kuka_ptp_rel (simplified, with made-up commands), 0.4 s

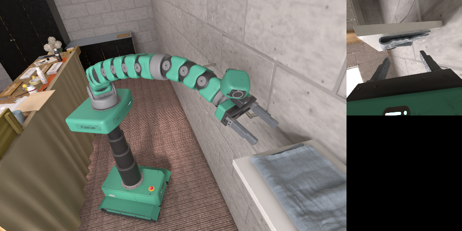R joints 47 22 -13 4 -23 10 36, 852 -475 1276, 73 -58 -35, 62 78 0, 80. Torso joints 412. Camera 762 -903 1640, -26 77 -59, 96 24 -12

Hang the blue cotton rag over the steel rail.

PTP_REL {A1 -11.97, A2 4.80, A3 8.29, A4 -4.58, A5 -2.77, A6 -0.10, A7 -7.14}
SET_torso({t1 0.8})
